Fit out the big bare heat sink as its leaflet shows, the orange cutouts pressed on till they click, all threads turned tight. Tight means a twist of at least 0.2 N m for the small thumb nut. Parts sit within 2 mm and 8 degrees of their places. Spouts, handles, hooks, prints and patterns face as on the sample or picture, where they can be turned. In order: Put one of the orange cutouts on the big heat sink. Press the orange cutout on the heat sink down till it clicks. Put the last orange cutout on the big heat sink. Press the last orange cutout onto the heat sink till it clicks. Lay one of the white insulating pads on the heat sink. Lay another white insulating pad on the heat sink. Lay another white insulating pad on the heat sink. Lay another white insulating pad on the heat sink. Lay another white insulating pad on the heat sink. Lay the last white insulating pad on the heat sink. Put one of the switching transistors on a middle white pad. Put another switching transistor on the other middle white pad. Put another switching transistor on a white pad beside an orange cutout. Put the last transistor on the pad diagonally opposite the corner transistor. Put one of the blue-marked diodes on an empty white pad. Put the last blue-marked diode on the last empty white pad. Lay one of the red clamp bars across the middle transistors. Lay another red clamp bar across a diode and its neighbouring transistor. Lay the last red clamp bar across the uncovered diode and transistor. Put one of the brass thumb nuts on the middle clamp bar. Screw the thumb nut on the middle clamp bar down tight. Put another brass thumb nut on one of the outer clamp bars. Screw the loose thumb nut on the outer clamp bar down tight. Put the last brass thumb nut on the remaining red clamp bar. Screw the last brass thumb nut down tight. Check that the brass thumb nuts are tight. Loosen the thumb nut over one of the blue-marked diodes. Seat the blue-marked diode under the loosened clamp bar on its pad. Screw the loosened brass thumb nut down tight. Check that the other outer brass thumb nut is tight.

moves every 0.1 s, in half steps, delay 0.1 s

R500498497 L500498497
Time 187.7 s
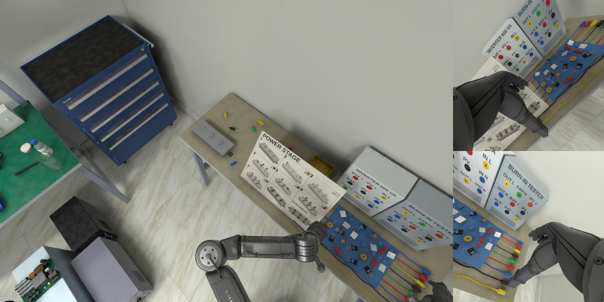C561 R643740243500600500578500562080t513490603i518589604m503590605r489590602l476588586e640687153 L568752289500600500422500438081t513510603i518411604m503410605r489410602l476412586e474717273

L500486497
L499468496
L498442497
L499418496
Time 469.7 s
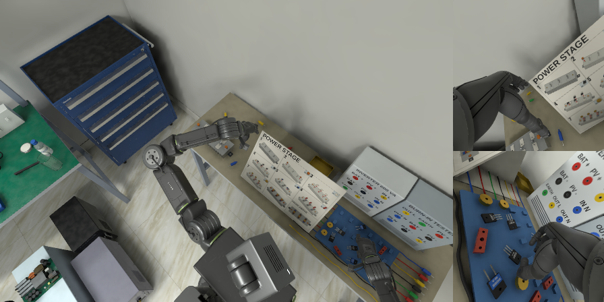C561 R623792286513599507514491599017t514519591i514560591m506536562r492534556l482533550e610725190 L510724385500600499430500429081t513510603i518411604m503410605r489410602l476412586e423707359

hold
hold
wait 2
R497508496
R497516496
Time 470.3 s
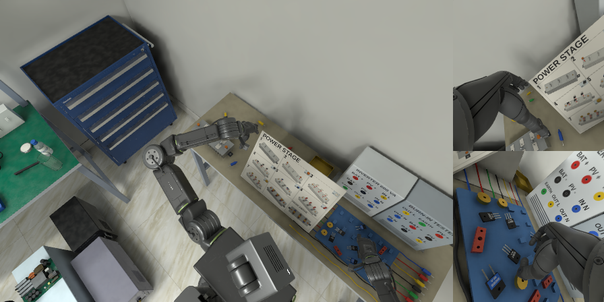C561 R623792286513599507515491598017t514519591i514560591m506536562r492534556l482533550e610725190 L510724385500600500430500429081t513510603i518411604m503410605r489410602l476412586e423707359

R496528498
R496532498
R496532498
R496528498
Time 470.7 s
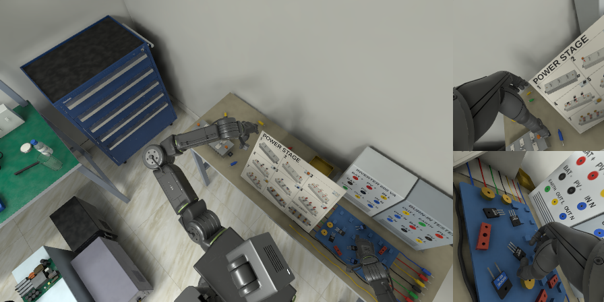C561 R623796286513599507515491598017t514519591i514560591m506536562r492534556l482533550e611726191 L510724385500600500430500429081t513510603i518411604m503410605r489410602l476412586e423707359

R498520499
R498514499e505498512
Re504498511
R498502499
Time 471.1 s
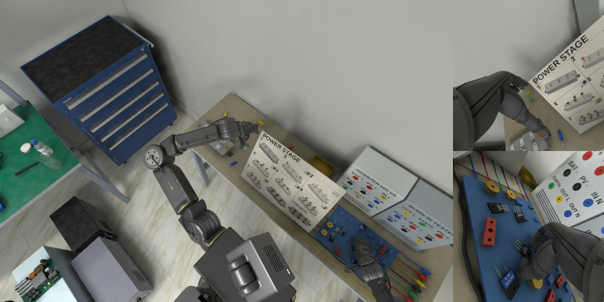C561 R622801286513599507515491598017t514519591i514560591m506536562r492534556l482533550e611727192 L510724385500600500430500429081t513510603i518411604m503410605r489410602l476412586e423707359

hold
R499500497t500503500i500497500
Rt501505500i501495500
hold
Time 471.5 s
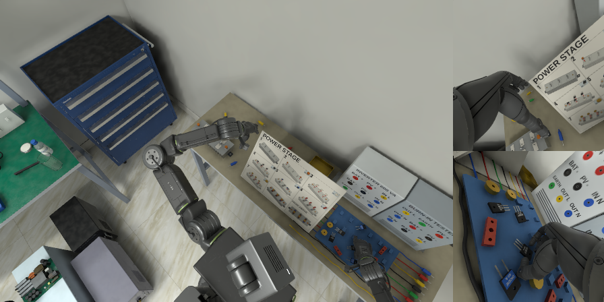C561 R622801286513599507515491598015t514520591i514558592m506536562r492534556l482533550e611727192 L510724385500600500430500429081t513510603i518411604m503410605r489410602l476412586e423707359

Ri501495500
Rt500502500i500495500
Rt500502500i500495500
Rt500499500i500499500
Rt500501498i500498498m500500499r500500499l500500499
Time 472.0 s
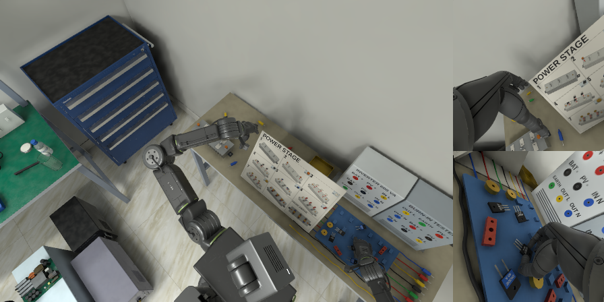C561 R622801286513599507515491598008t514524591i515552592m506536562r492534556l482533550e611727192 L510724385500600499430500429081t513510603i518411604m503410605r489410602l476412586e423707359

Rt501503498i501497498m500500497r500500497l501500498
Rt501505498i501496498
Rm500500497l501500498
Rm500500497r500500498l500500498
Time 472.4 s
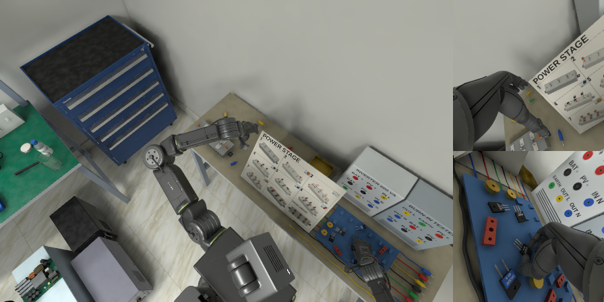C561 R623801286513599507515491598008t515524590i515552591m506536560r492534553l482533548e611727192 L510724385500600500430500429081t513510603i518411604m503410605r489410602l476412586e423707359

Rt500503499r500500498l500500498
Rm500500497r500500498l500500498
R498498499
R498496499m500501498r500501498l500501499
R498492499
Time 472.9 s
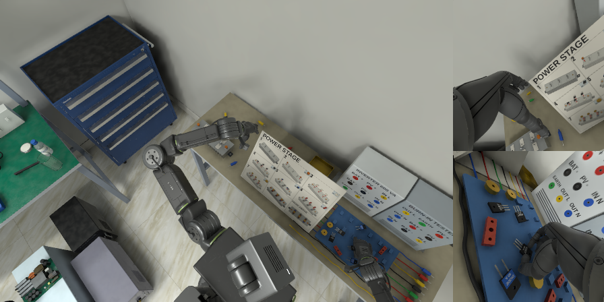C561 R622801286513599507515491598008t515524590i515553591m506536556r492534551l482533546e611727192 L510724385500600500430500429081t513510603i518411604m503410605r489410602l476412586e423707359

R498486499
R498480499
R499470497r500501499l500501499
R501458498
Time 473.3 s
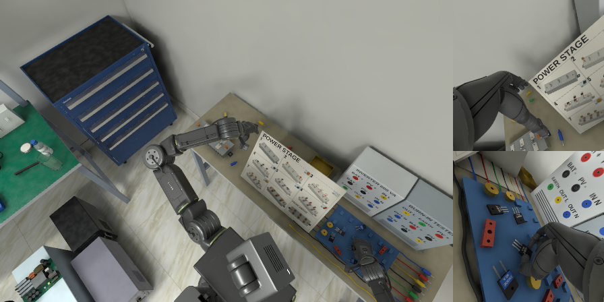C561 R622799286513599507515491598008t515524591i515552591m506537554r492534549l482534545e611726192 L510724385500600499430500429081t513510603i518411604m503410605r489410602l476412586e423707359

R499442497
R496432498
R491430491
R484436483
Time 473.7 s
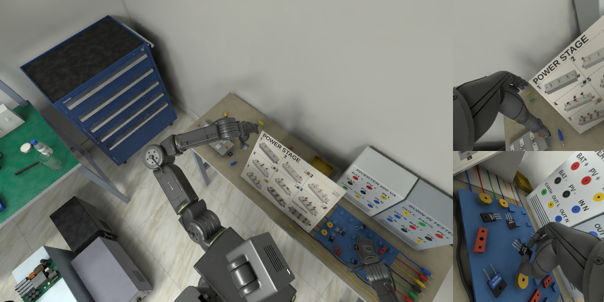C561 R622791286514599507515491598008t515524591i515552591m506537554r492535549l482535544e610724189 L510724385500600499430500429081t513510603i518411604m503410605r489410602l476412586e423707359

R473444473
R463452462
R451454451
R443456443
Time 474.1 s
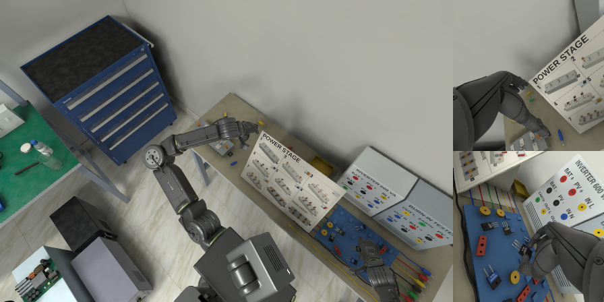C561 R619781282514599507515491598008t515524591i515552591m506537554r492535549l482535544e606723183 L510724385500600499430500429081t513510603i518411604m503410605r489410602l476412586e423707359

R446460447
R455466455
R472480471497500501500
R487490487
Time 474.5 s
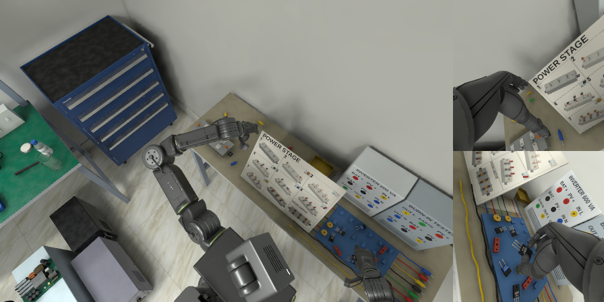C561 R611774274514599507515491598008t515524591i515552591m506537554r492535549l482535544e599724173 L510724385500600499430500429081t513510603i518411604m503410605r489410602l476412586e423707359

R496498496
hold
hold
hold
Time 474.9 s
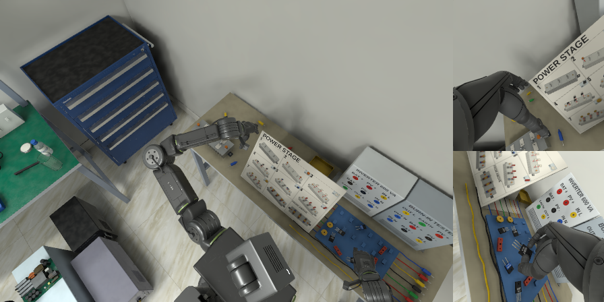C561 R608773271513599506515492598008t515524591i515552591m506537554r492535549l482535544e598724171 L510724385500600499430499429081t513510603i518411604m503410605r489410602l476412586e423706359

B500503500
B500508499
B499514498
B499520497
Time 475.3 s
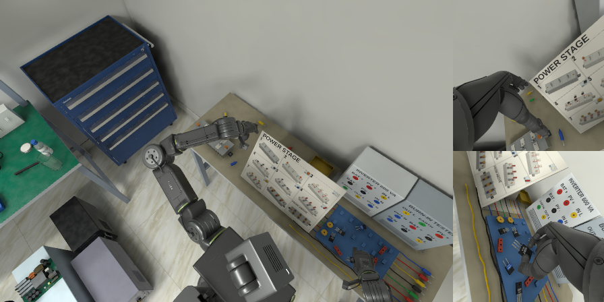C561 R608773272513599506516492598008t515524591i515552591m506537554r492535549l482535544e597724172 L510724386500600500430500429081t513510603i518411604m503410605r489410602l476412586e423707360

B498526496
B498532495
B498537494
B498542493
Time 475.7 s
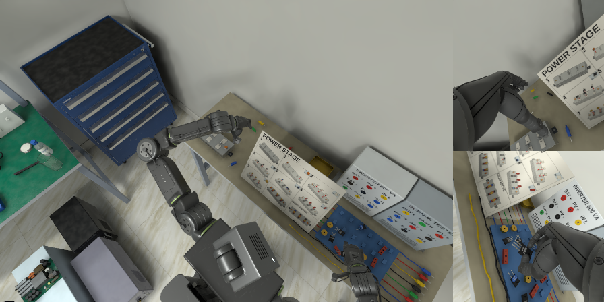C561 R601773277513599506517492598008t515524591i515552591m506537554r492535549l482535544e588724177 L504724392500600500429500429081t513510603i518411604m503410605r489410602l476412586e416707367

B497547492
B497552492
B497556492
B497560491
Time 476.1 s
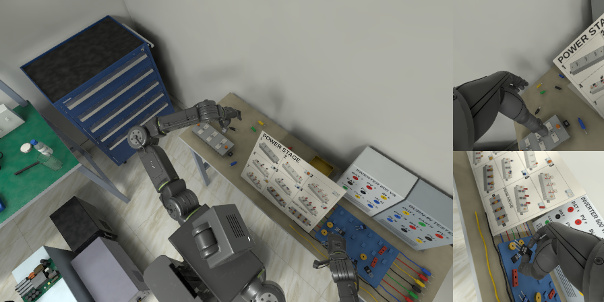C561 R585773289514599506519492598008t515524591i515552591m506537554r492535549l482535544e573724188 L491724406500600500428500431081t513510603i518411604m503410605r489410602l476412586e405706381

B497564490
B497567489
B496570489
B496572489
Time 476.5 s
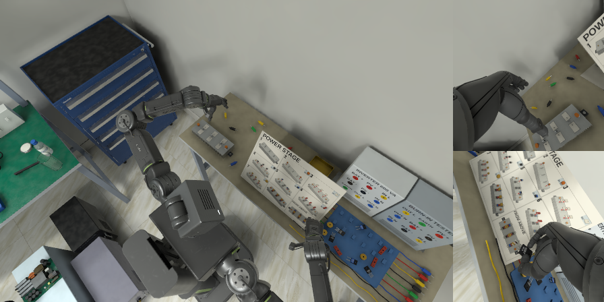C561 R567773304514599505522492597008t515524591i515552591m506537554r492535549l482535544e552724203 L476724424500600500426500433081t513510603i518411604m503410605r489410602l476412586e389706401

B496575489
B496576488
B496577488
B496577488
